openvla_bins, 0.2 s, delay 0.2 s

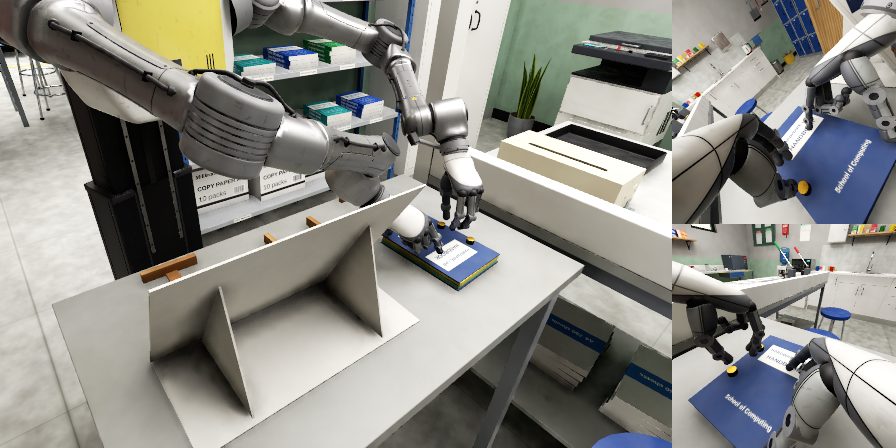R 175 33 927, 26 48 84, 81 36 -46, 73, tips 9 -12 132, 17 108 135, 7 47 81, -11 43 72. L 265 -11 964, -4 85 52, -34 -51 80, 27, tips 15 -29 134, 26 -72 135, 7 -73 135, -11 -43 71. Base. Camera 565, 4 -84 -55

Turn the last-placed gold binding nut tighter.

128 128 128 128 128 128 144 128 128 128 128 128 128 128 128 128 128 128 128 136 134 121 130 105 114 66 128 128 128 128 128 128 128 128 128 128 128 128 128 128 128
